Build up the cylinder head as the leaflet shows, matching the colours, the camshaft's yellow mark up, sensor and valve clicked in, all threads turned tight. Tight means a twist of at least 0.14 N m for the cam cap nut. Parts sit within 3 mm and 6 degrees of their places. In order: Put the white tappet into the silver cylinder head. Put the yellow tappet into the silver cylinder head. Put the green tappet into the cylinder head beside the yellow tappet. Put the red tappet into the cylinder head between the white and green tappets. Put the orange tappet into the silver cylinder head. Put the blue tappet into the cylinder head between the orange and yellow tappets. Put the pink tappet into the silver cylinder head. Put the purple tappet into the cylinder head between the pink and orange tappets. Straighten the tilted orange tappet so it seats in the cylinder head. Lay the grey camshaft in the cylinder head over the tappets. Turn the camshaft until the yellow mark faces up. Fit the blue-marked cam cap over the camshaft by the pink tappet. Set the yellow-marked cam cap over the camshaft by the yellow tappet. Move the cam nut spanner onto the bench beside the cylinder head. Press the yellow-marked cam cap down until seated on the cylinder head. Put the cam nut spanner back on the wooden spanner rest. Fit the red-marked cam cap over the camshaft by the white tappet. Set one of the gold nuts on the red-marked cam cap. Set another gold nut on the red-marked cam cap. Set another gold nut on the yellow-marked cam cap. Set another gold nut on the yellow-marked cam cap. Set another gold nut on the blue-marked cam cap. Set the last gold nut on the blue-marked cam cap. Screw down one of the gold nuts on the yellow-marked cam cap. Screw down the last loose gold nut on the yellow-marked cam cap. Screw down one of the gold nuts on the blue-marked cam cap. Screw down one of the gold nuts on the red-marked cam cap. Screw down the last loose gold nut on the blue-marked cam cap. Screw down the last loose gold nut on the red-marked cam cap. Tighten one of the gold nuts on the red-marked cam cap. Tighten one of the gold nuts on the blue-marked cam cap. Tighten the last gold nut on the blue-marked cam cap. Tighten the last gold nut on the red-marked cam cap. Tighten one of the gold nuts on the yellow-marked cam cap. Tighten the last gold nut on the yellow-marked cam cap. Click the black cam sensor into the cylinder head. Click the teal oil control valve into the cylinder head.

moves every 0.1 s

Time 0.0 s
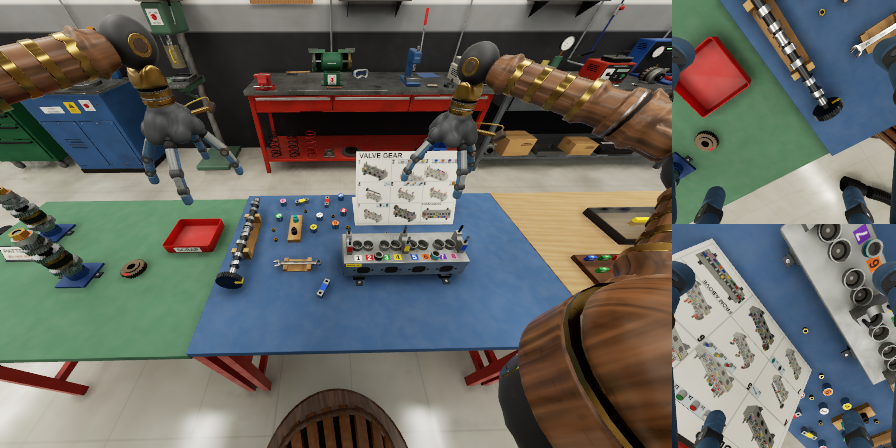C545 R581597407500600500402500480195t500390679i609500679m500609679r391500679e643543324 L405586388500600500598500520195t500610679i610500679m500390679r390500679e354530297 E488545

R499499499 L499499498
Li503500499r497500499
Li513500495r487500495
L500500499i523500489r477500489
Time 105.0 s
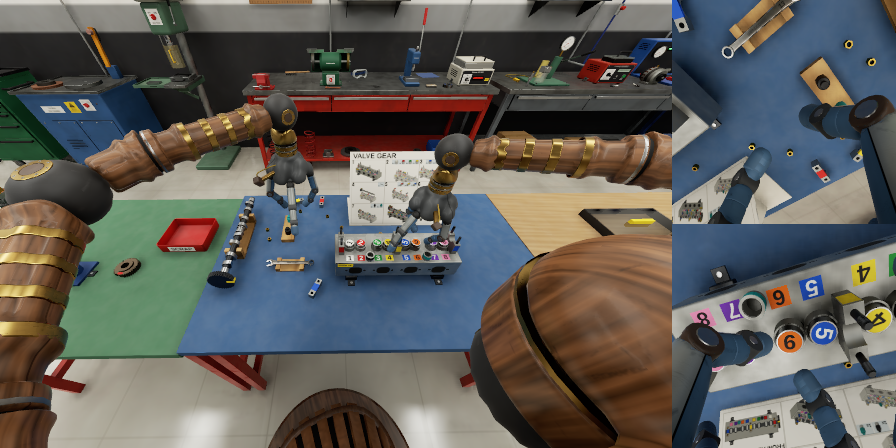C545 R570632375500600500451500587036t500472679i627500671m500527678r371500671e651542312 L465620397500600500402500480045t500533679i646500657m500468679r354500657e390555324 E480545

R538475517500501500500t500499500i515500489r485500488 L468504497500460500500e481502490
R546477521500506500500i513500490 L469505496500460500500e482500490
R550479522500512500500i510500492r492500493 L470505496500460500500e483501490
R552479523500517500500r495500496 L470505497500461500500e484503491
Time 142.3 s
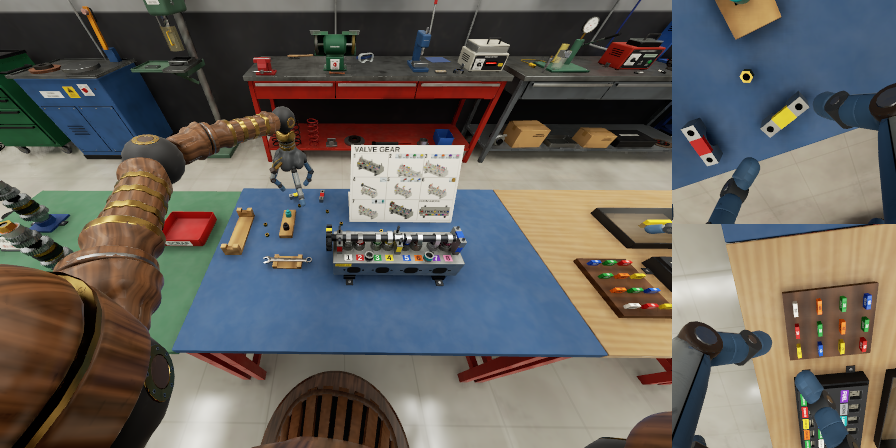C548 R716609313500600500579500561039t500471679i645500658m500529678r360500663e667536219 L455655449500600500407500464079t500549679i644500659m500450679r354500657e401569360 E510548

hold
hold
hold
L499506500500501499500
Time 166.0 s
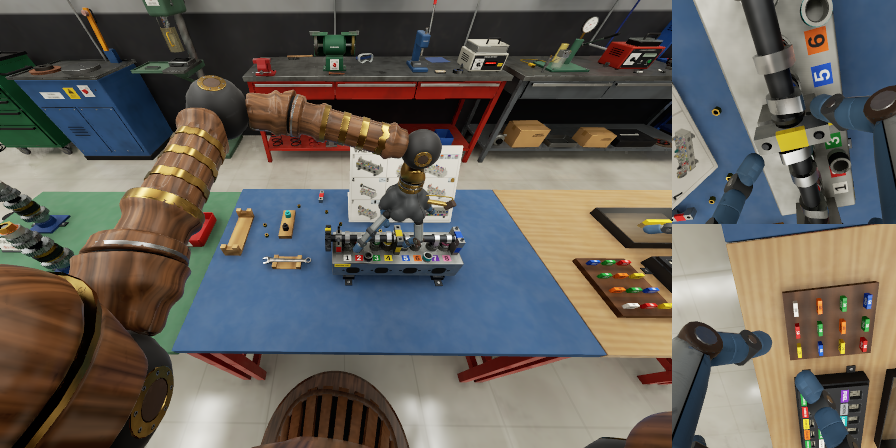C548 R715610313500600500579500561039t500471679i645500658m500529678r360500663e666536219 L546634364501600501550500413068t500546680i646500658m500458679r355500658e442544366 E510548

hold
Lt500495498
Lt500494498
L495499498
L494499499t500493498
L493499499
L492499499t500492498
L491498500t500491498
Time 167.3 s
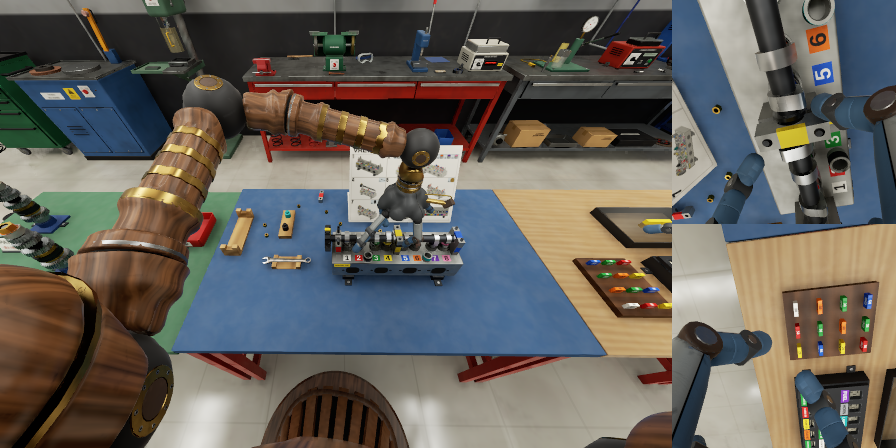C548 R715610313500600500579500561039t500471679i645500658m500529678r360500663e666535219 L545634365501600501551500414069t500547680i646500658m500458679r355500658e441544366 E510548

Lt500486495
Lt500485495
L493500499t500489495m500496500
L496500499
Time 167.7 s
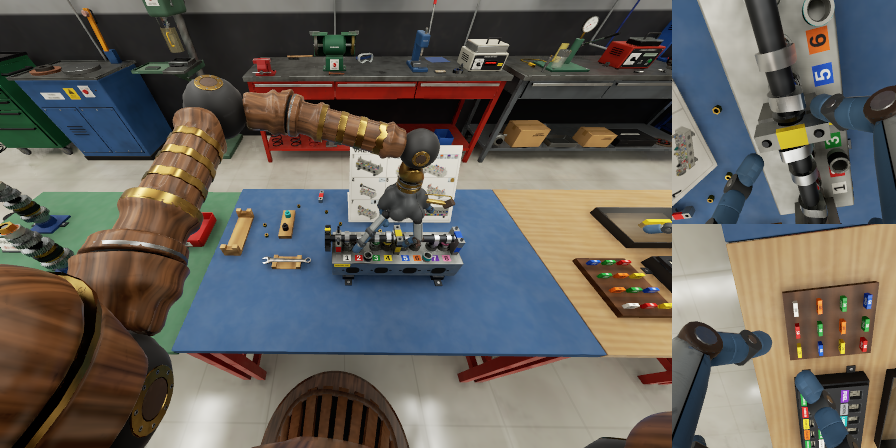C548 R715610313500600500579500561039t500471679i645500658m500529678r360500663e666535219 L546634364501600501551500414070t500546679i646500658m500456679r355500658e441544366 E510548

L500499499t500490495m500496500e509501500
L503498498e513498499
L504497496500504501500e510501500
L503497495500506500500t500494498e509501500
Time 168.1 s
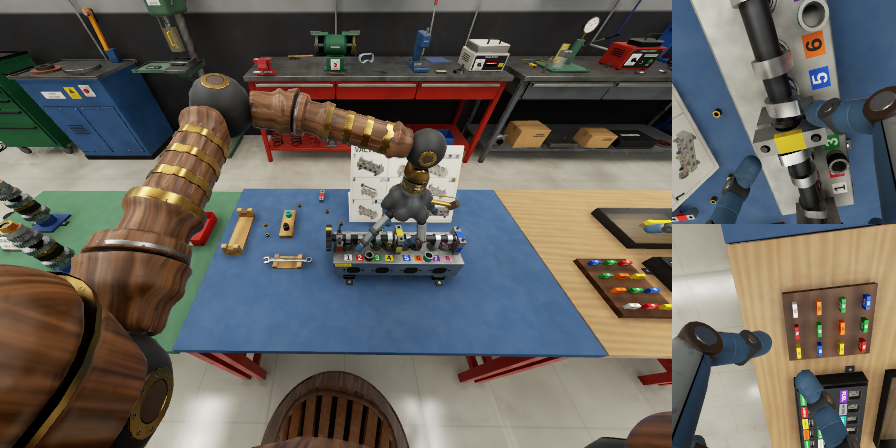C548 R715609313500600500579500561039t500471679i645500658m500529678r360500663e667535220 L548633363500600501548501412066t500539676i646500658m500453679r355500658e445543366 E510548

L501497495500511500500t500498499
L499497495500519500500t500501500
L498498496500525500500t500503501
L497499498500526501500t500504502
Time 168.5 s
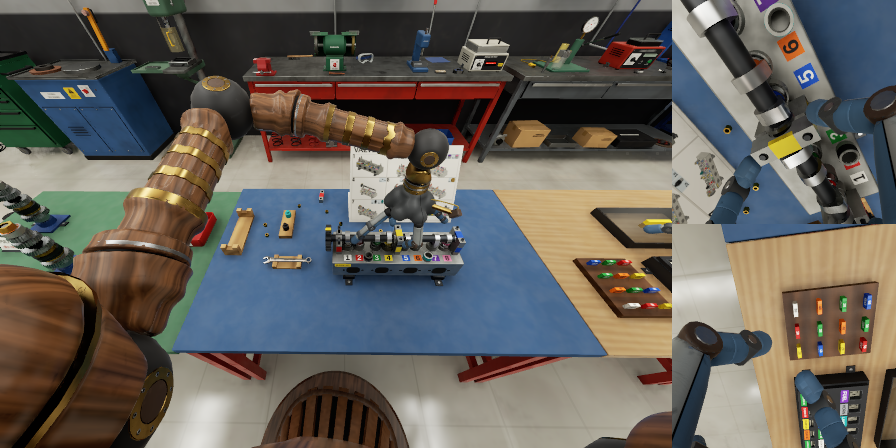C548 R715610313500600500579500561039t500471679i645500658m500529678r360500663e667535220 L549633362501600501520501402068t500541677i646500658m500453679r355500658e445544366 E510548

L497499500500523501500t500504502e502505501
L499499500500517500500t500504502
L500500499500510500500t500504501
L500500499500504500500
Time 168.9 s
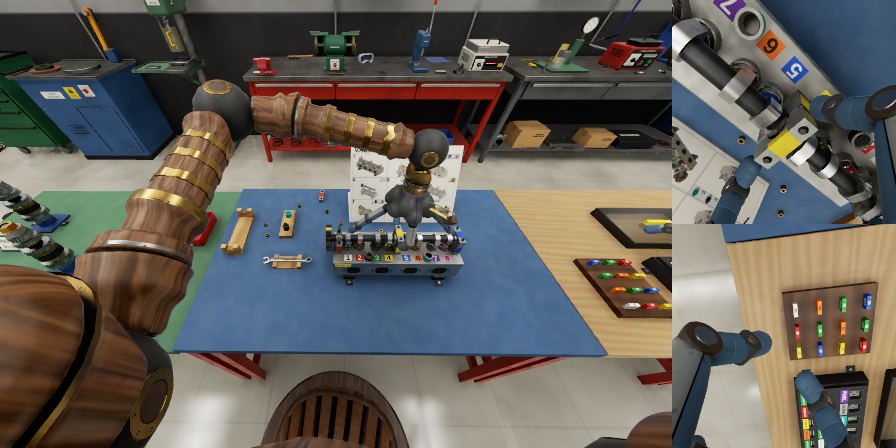C548 R715609313500600500579500561039t500471679i645500658m500529678r360500663e667536220 L549633362500600501498501400073t500546679i646500658m500453679r355500658e445545367 E510548

L499499499
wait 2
Lt500495500m500506500
L498499499
hold
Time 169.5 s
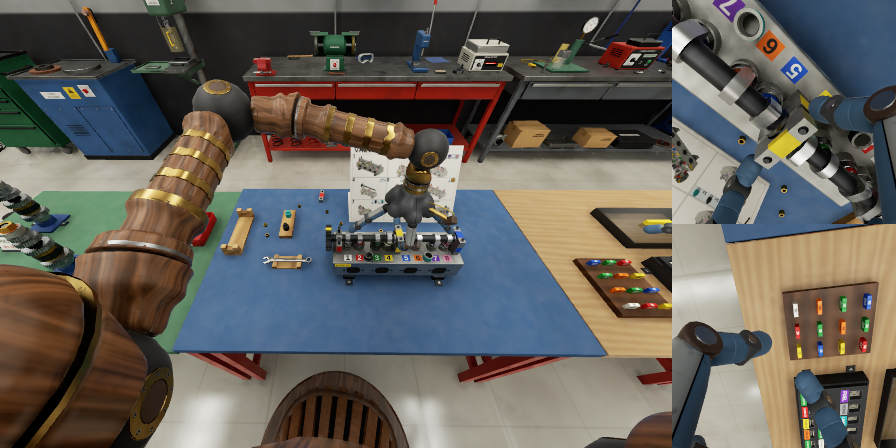C548 R715609313500600500579500561039t500471679i645500658m500529678r360500663e667536220 L549633362500600501498501400066t500543679i646500658m500457679r355500658e445545367 E510548

Lt500496500m500506500
Lt500496500m500506500
Lt500495500m500501499
Lt500494498i499500501m500511496r501500501
Lt500481491i494500505m500530485r505500504
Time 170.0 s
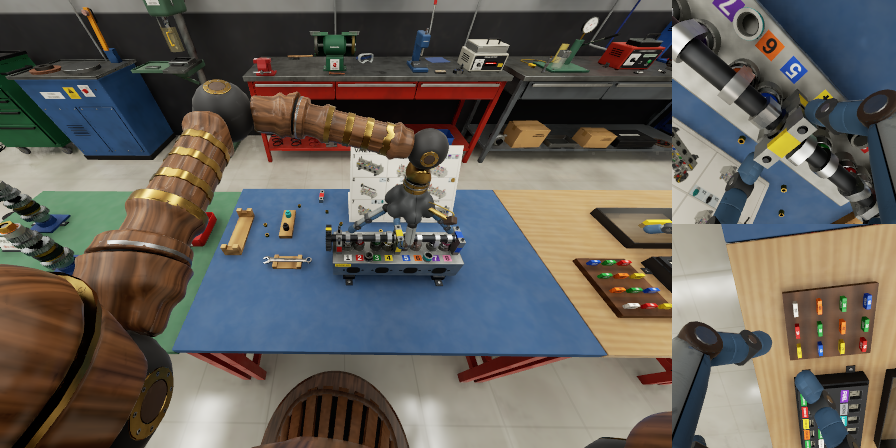C548 R715609313500600500579500561039t500471679i645500658m500529678r360500663e667536220 L548633362500600501498501400060t500540679i646500658m500460679r355500658e445545367 E510548

Lt500470483i492500506m500545473r508500506
Lt500467481i492500506m500548469r508500506
Li492500506m500548470r508500506
Li492500505r508500505
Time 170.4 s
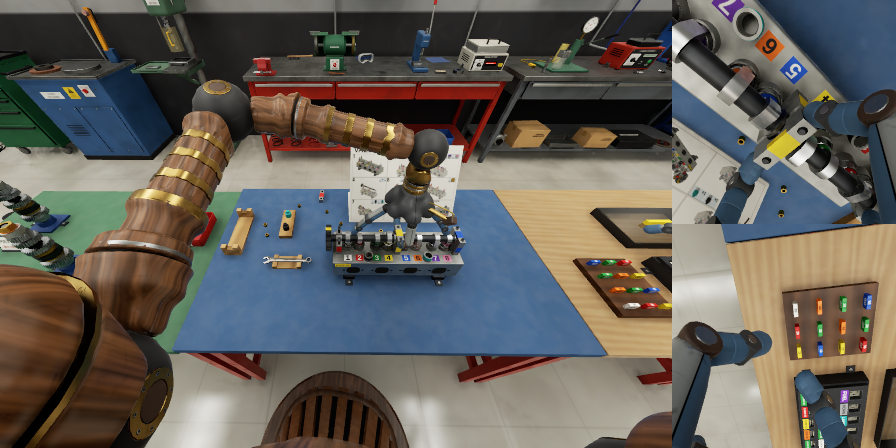C548 R715609313500600500579500561039t500471679i645500658m500529678r360500663e667536220 L548633362500600501498501400056t500538678i637500665m500461678r363500664e445546367 E510548

Li492500505r508500505
Li492500505r508500505
Li492500504r506500504
Li493500504r506500504
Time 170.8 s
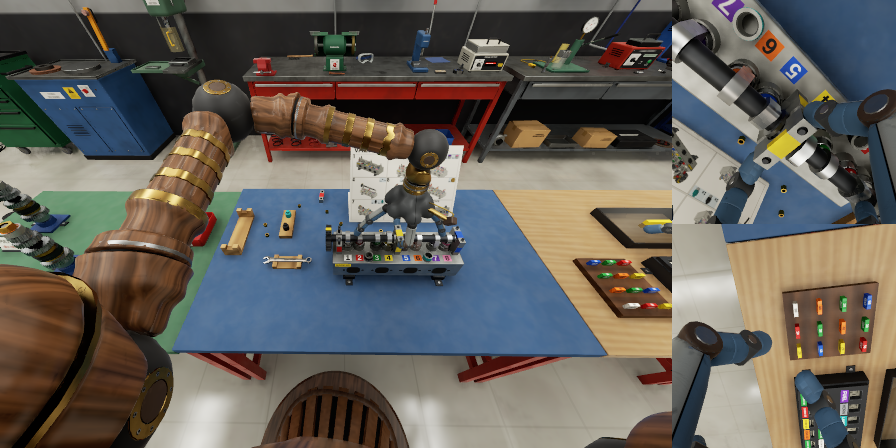C548 R715609313500600500579500561039t500471679i645500658m500529678r360500663e667535220 L548633362500600501498501400056t500538678i627500671m500461678r373500670e445546367 E510548

Li493500504r507500504
hold
Li494500503r507500504
L499497499
hold
L499496499i494500503r508500504
L498495499
hold
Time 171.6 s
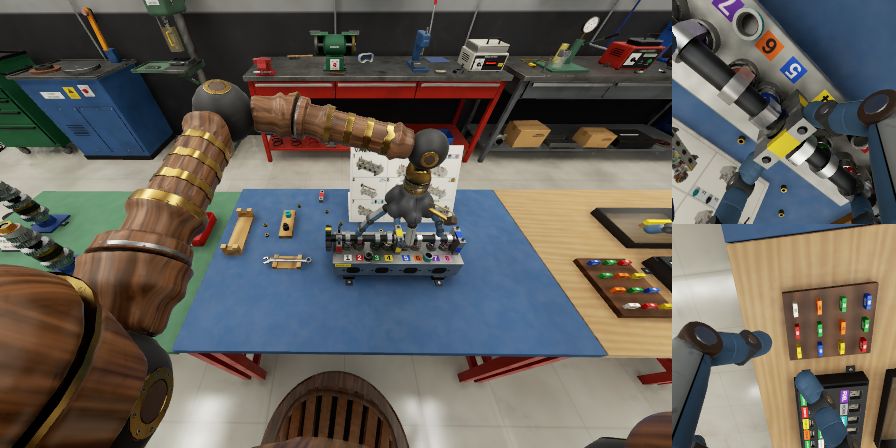C548 R715609313500600500579500561039t500471679i645500658m500529678r360500663e667535219 L548633362500600501498501400057t500538678i622500673m500461679r377500673e445545366 E510548

hold
Lt500488502i489500504m500509501r511500505
Li490500504r510500504
Li493500503r507500503
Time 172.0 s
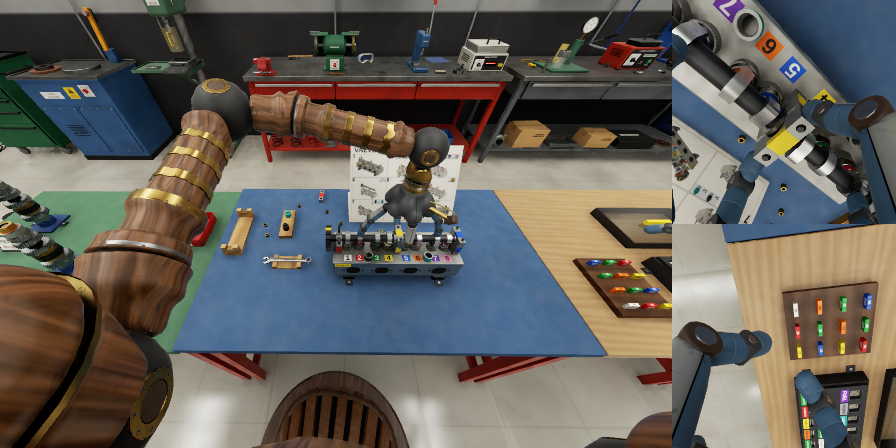C548 R715609313500600500579500561039t500471679i645500658m500529678r360500663e667535220 L548632362500600501498501400059t500537683i614500677m500459683r384500676e445545367 E510548

Lt500488499i496500501m500512498r498500499
Lt500489499r496500498
Lm501513498r507500502
Lt500488498m501512498
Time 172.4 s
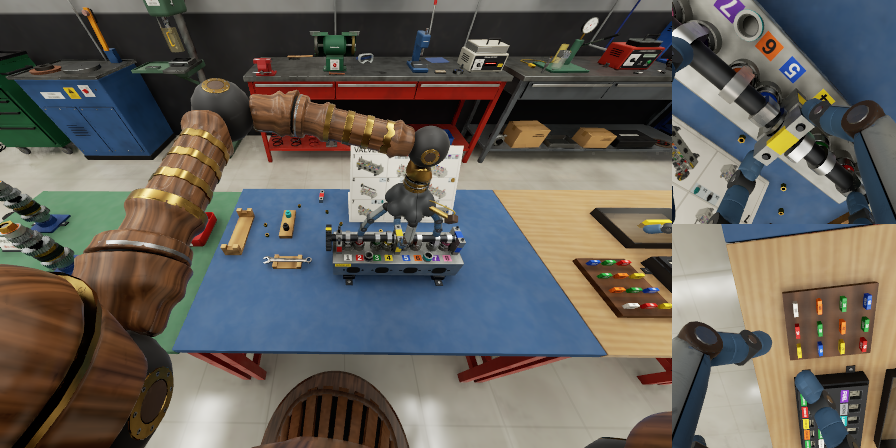C548 R715609313500600500579500561039t500471679i645500658m500529678r360500663e667536220 L548631362500600501498501400059t500537685i610500677m500459684r386500677e445545367 E510548

hold
hold
hold
L499501501
L499500501
